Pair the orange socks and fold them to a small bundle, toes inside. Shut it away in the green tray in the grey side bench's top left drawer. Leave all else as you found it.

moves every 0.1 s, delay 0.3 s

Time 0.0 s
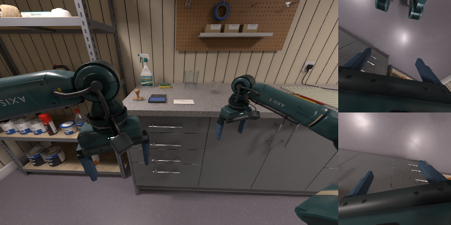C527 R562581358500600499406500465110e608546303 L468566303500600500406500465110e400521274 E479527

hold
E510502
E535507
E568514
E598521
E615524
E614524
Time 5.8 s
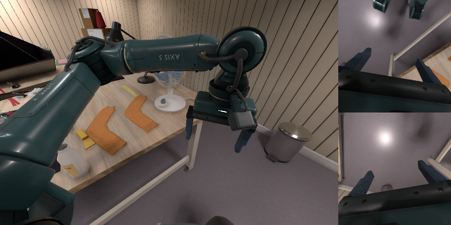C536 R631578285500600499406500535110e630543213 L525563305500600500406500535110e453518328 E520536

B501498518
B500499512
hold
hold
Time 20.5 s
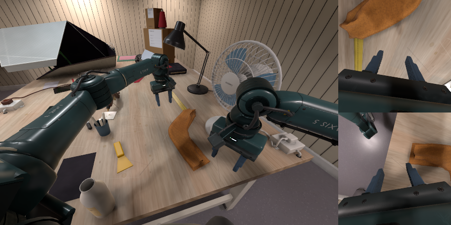C536 R540582303500600500439500579055e606540271 L487587394509600498412507453055e442539331 E520536

R507498490499520500500 L464499498487471489500
R503499497499507500500 L464498498489472488500
R500500500 L464498498490472487500
L467498498492474487500
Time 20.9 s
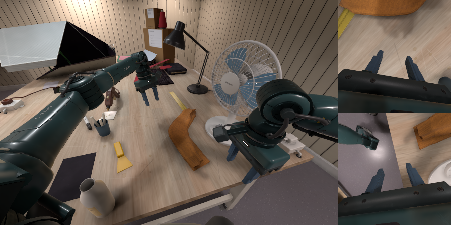C536 R545580297500600500480500598055e611539265 L470586393530594484446503416055e432541330 E520536

L479498499496484491500
hold
L501500500
L501500500500500500500
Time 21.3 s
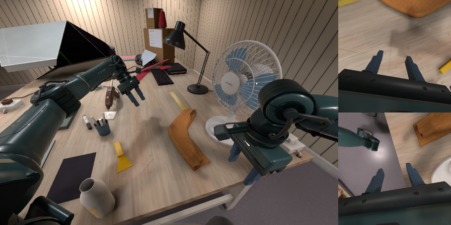C536 R545580297500600500480500598055e612539265 L458585392549587488475501403055e416545326 E520536

hold
hold
hold
B502496498
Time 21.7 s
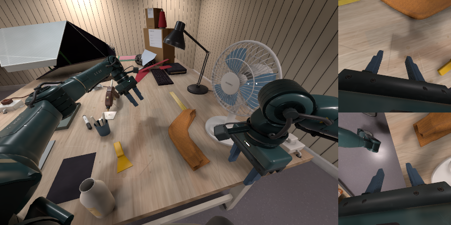C536 R545580297500600500480500598055e611539265 L459585392549587488475501403055e416545326 E520536

B507490494
L501500500 B512483490
B517477486
B521472483
B523469482
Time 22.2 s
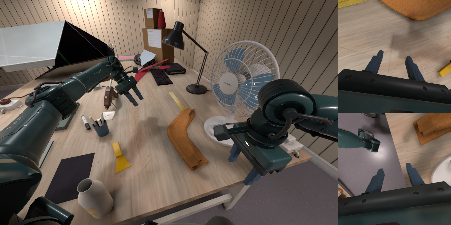C536 R545580297500600500480500598055e613539265 L459585392549586488475501403055e418545326 E520536

B525467481
B525466480
B524467480
B522470482
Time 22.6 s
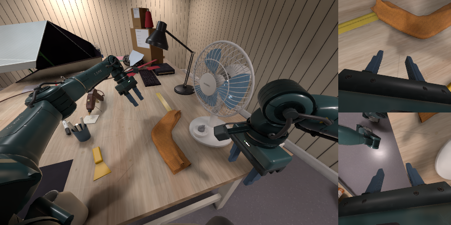C536 R545580297500600500480500598055e611539265 L459585392549587488475501403055e416545326 E520536

B520474484
B516479487
B511485491
B506492495
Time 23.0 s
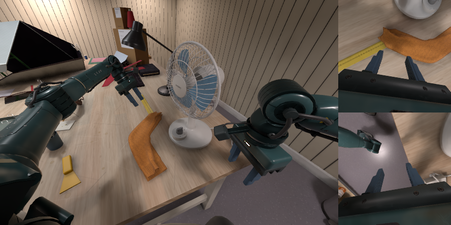C536 R545580297500600500480500598055e611539265 L459585392548587488475501403055e415545326 E520536

hold
hold
hold
hold
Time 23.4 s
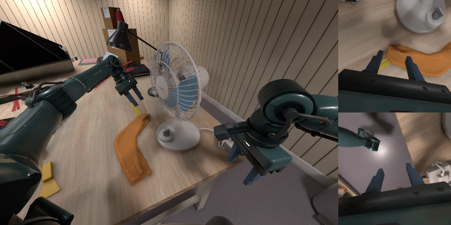C536 R545580297500600500480500598055e611539265 L459585392548587488475501403055e415545326 E520536

hold
L504517501500500506500
L508533503500500512500
L509534503501501515500
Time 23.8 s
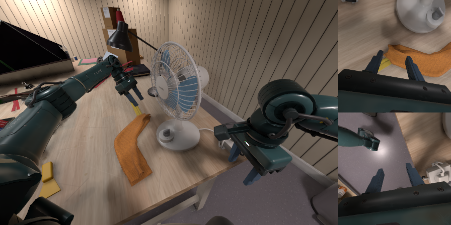C536 R545580297500600500480500598055e611539265 L459585392549587488475501403055e416545326 E520536

L506528502502501515500
L504521501502501513500
L503516501502500510500
L502508501501500506500
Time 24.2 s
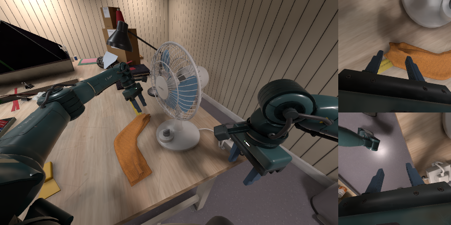C536 R545580297500600500480500598055e611539265 L462600393528595489474497404055e422547328 E520536

hold
hold
hold
hold
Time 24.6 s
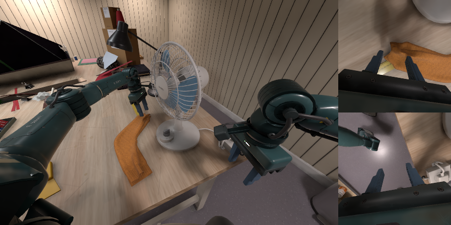C536 R545580297500600500480500598055e611539265 L463603393520597490474496404055e425548328 E520536

hold
L501502500
L502505500
L502508500
L502510499
L503511499
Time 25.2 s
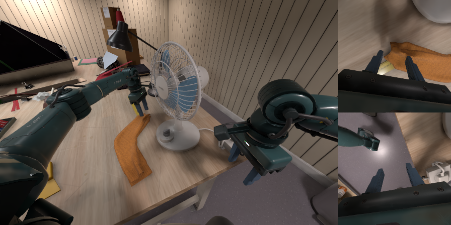C536 R545580297500600500480500598055e611539265 L463603393521597490474496404055e425548328 E520536

L503511499
L502509499
L501507499
L501507500
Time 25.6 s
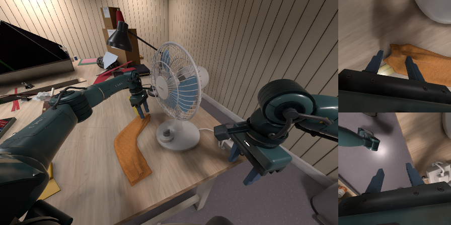C536 R545580297500600500480500598055e611539265 L464608393521597490474496404055e425550328 E520536

L501507500
hold
hold
L501506500501500500460
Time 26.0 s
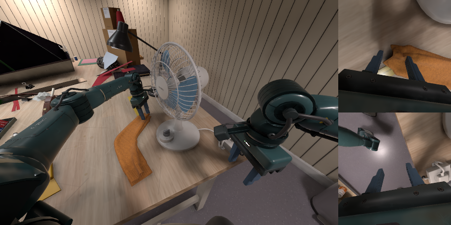C536 R545580297500600500480500598055e611539265 L464609393521597490474496404055e426550329 E520536

L501505500501500499460
L500505500501500499460
L500505501501500500490
L500505502501500500490
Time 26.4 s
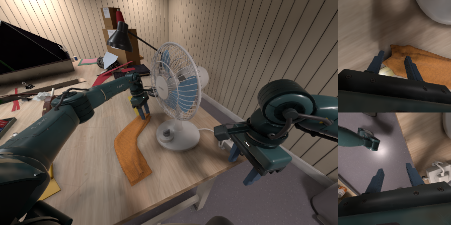C536 R545580297500600500480500598055e611539265 L465608393521597490474495404042e426550329 E520536

L500505502501500500490
L500505502501500500490
L499504502501500500490
L499504502501500500490
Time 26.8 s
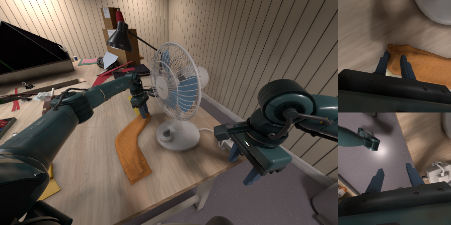C536 R545580297500600500480500598055e611539265 L465608393521597490474496404020e425550329 E520536

L499505501501500500493
hold
L499504501500500500497
hold
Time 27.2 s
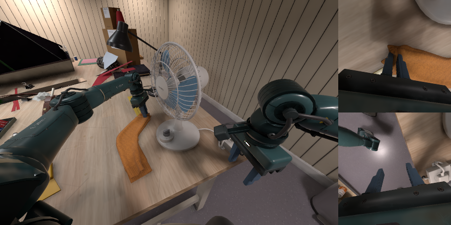C536 R545580297500600500480500598055e611539265 L464608393521597490474496404005e425550329 E520536

hold
L499505501
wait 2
L499504501501500500540
L499503501501500500540
L498500501500500500540
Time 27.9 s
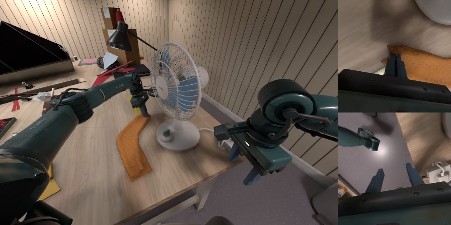C536 R545580297500600500480500598055e611539265 L464608393521597490473496404003e425550329 E520536

L498497500500499501539
L498494501500497501500
L498492501500493502500
L500494501501485504500
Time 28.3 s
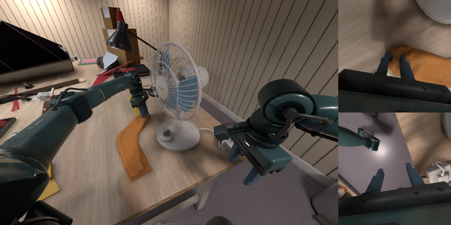C536 R545580297500600500480500598055e611539265 L464608393521597491474496403034e425550328 E520536

L503497500501478506500
L505498500500476507500
L505497501500478507500
L504498501499481506500
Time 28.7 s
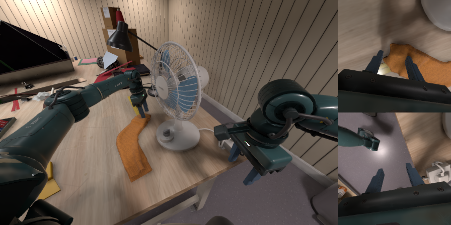C536 R545580297500600500480500598055e611539265 L464605393516599496495496400055e423548328 E520536

L503498500499484504500
L501499500500490502500
hold
hold
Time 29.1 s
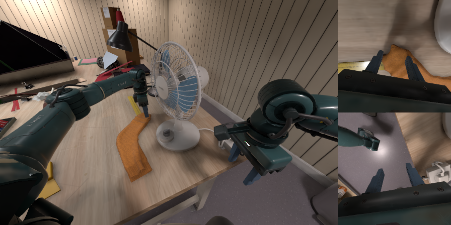C536 R545580297500600500480500598055e611539265 L466604394508600498525496403055e425547328 E520536

hold
L500502500
L501505499499500500500
L502507499499501501500
L502509499
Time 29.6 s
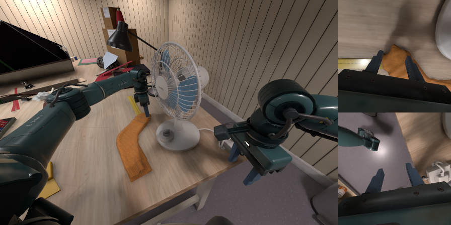C536 R545580297500600500480500598055e611539265 L466604394508600499528497404055e424547328 E520536

L501509500
L501509500
L501507500
L500506500
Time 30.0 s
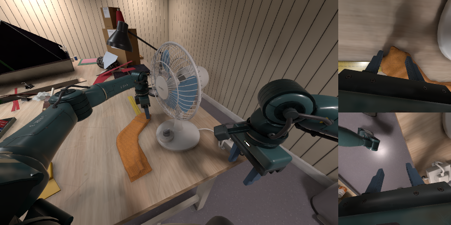C536 R545580297500600500480500598055e611539265 L467608393507600498527496404055e426549329 E520536

L500506500
hold
hold
L500505499499500500490
L500505499499500499490
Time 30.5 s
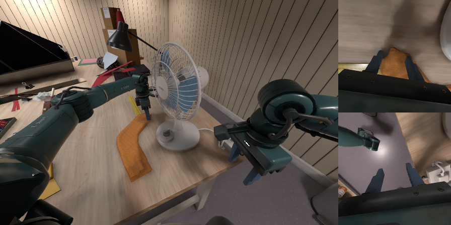C536 R545580297500600500480500598055e611539265 L467609394507600499527497404055e426549329 E520536

L500505500499500499490
L499505500499500500490
L499505499499500500490
L499505499500500500490
L499505499500500500490
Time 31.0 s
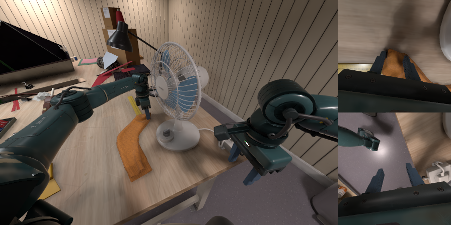C536 R545580297500600500480500598055e611539265 L467609394508600498527496404039e426549329 E520536

L499505500499500500490
L499505500499500500490
L499505500500500500492
L498505500500500500493
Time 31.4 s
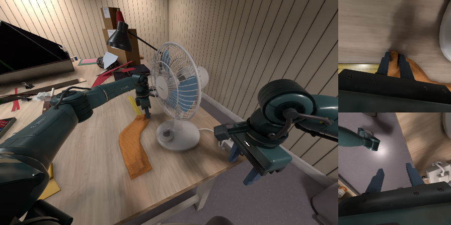C536 R545580297500600500480500598055e611539265 L467609393508600499527496404020e426549329 E520536

L498505500500500501497
hold
hold
hold
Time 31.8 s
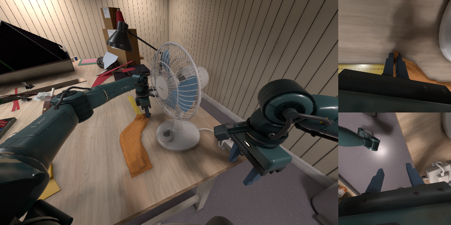C536 R545580297500600500480500598055e611539265 L467609393508600498527496404006e426549329 E520536

hold
L496497497502501495500
L493488492504501489500
L490479489505501485506
L490473487506502483500
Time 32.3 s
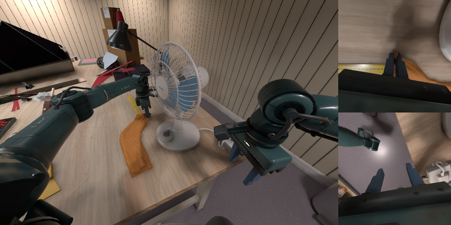C536 R545580297500600500480500598055e611539265 L467608393510599499527497404006e423549328 E520536

L489471484506504482500
L488471480505505483500
L487473477503506486500
L486476474502507490500
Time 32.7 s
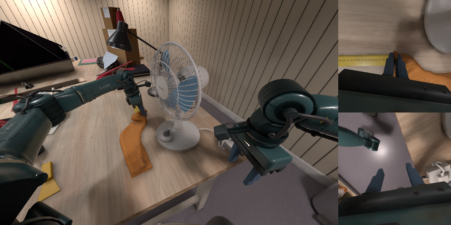C536 R545580297500600500480500598055e611539265 L462598387534594507523499403006e403549319 E520536

L486480471501508494500
L486483468500509498500
L488486466499510501500
L491491464499511504500
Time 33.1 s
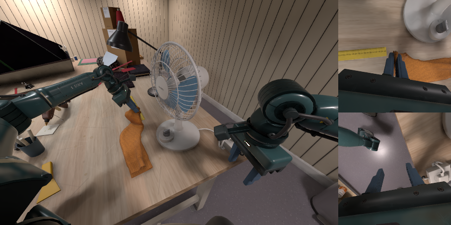C536 R545580297500600500480500598055e611539265 L456587376549587507513500401006e390547308 E520536

L498499463500512508500
L505507464500513512500
L511515468500512514500
L514520472501511514500
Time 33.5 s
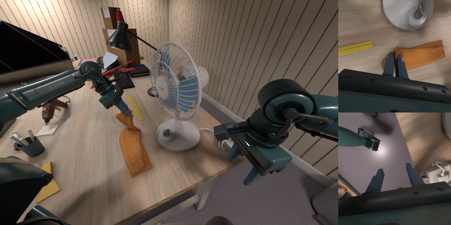C536 R545580297500600500480500598055e612539265 L453583360544590499497501400006e383544301 E520536

L514524474502509514500
L512525476502507513500
L509525478502506512500
L508524481502504510500
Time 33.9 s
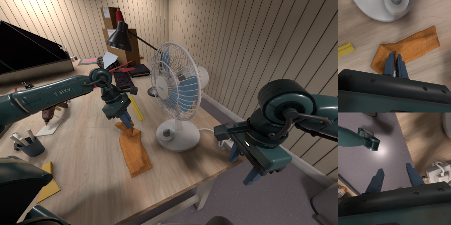C536 R545580297500600500480500598055e611539265 L459593346522598496480500402006e385546303 E520536

L507521484502503508500e508503508
L505517487502503506500
L503510493501502504500
L501504497
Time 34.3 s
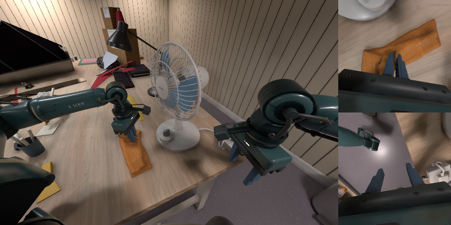C536 R545580297500600500480500598055e611539265 L462602338507600498474500404006e389548307 E520536

hold
hold
hold
L500494500500500500530
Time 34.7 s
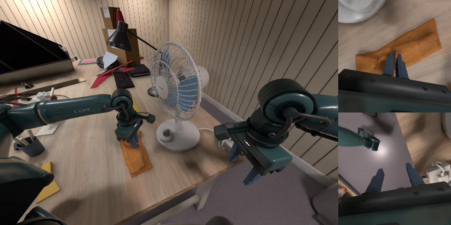C536 R545580297500600500480500598055e611539265 L462604336505600498473500404006e390548308 E520536

L499487500
L499481501
L499477501
L498470500
L498463499500500501500
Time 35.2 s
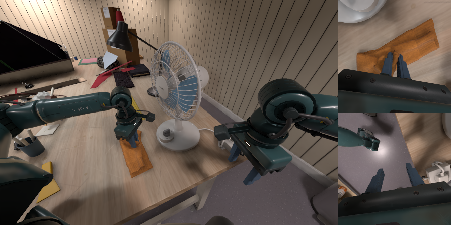C536 R545580297500600500480500598055e611539265 L462599337505600498473500404026e390547308 E520536

L498459498501500502500
L497457498501500502500
L496456497500500502500
L497460497500500503500
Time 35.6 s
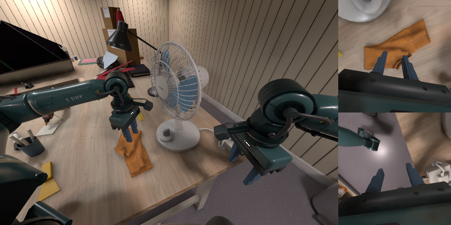C536 R545580297500600500480500598055e611539265 L462586336504600499473500404036e391543309 E520536

L499476498
L499492500
hold
hold
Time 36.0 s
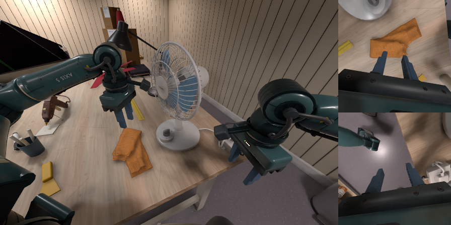C536 R545580297500600500480500598055e611539265 L460568335501600500473500404036e393539312 E520536

B499501500
B498503502
B495508506
B491513510
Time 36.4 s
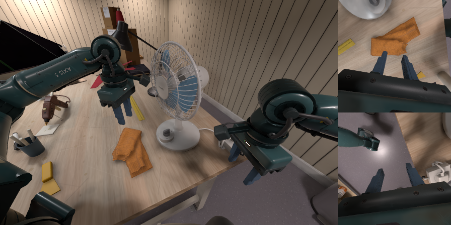C536 R545580297500600500480500598055e611539265 L460567335500600500473500404036e393539312 E520536

B486518513
B483523516
B480527519
B477531522
